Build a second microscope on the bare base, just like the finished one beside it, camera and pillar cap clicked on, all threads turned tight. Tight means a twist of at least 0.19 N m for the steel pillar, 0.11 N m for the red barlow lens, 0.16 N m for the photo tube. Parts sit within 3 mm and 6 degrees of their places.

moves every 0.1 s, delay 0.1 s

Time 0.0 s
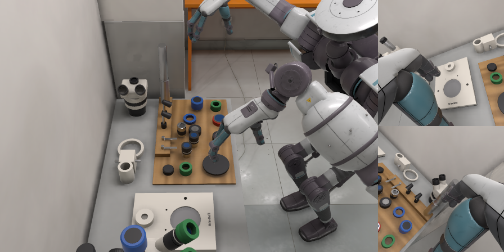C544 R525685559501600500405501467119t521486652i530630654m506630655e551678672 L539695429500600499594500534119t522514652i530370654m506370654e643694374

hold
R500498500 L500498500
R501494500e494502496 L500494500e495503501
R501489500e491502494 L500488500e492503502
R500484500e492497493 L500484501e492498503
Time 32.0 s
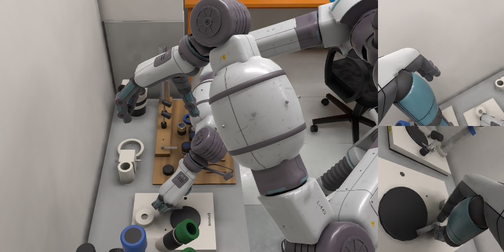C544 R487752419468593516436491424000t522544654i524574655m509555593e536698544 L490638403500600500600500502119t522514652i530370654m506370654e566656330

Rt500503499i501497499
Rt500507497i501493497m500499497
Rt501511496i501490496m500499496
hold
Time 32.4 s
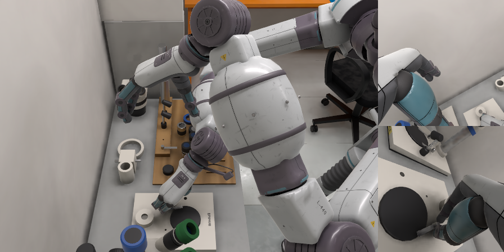C544 R487752419468593516436491424000t521545653i524573655m509554591e536698544 L490638403500600500600500502119t522514652i530370654m506370654e566656330

Rm500500496
Rm500500496
Rm500500496
Rm500500496
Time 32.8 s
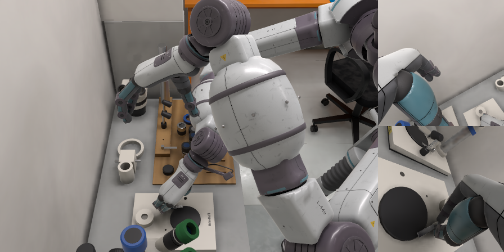C544 R487752419468593516436491424000t521546653i524572655m509554586e536698544 L490638403500600500600500502119t522514652i530370654m506370654e566656330

R500500500500502500500
R500500500500505500500m500500496
R500500499500506500500
R500500499500506500500m500500497
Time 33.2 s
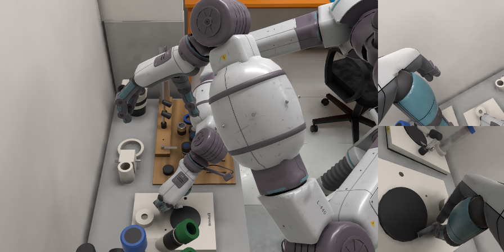C544 R487752419469593517432491427000t521546653i524572655m509554582e536699543 L490638403500600500600500502119t522514652i530370654m506370654e566656330

Rt502510497m500501498
hold
hold
Rt501505499i501495499
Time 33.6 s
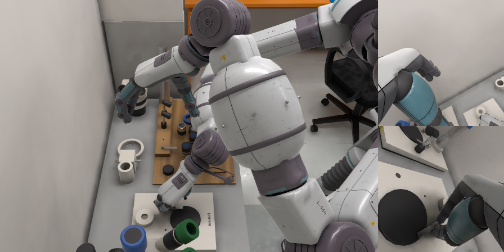C544 R487752419470593519429491430000t521546653i524572655m509555580e536699542 L490638403500600500600500502119t522514652i530370654m506370654e566656330

Rt499500500i500499500m500499500
Rt500499500i500501500
hold
Rt500499500i500501500
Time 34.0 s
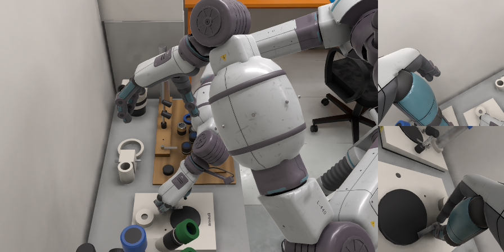C544 R487752419470593519430491430000t521544653i524574655m509554580e536699542 L490638403500600500600500502119t522514652i530370654m506370654e566656330

Ri500501500
Rt500495500i499505500m500500501
Rt501490500i499509500m500501505
Rm500500505
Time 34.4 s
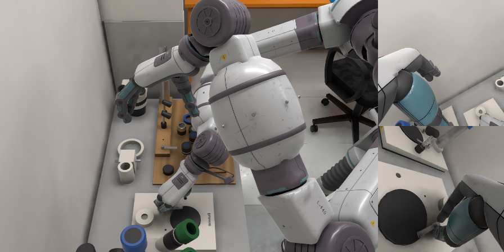C544 R487752419470593519430491430004t521541653i524577655m509554580e536699542 L490638403500600500600500502119t522514652i530370654m506370654e566656330

Rt500494500i499504500m500500509
hold
Rm499500506
hold
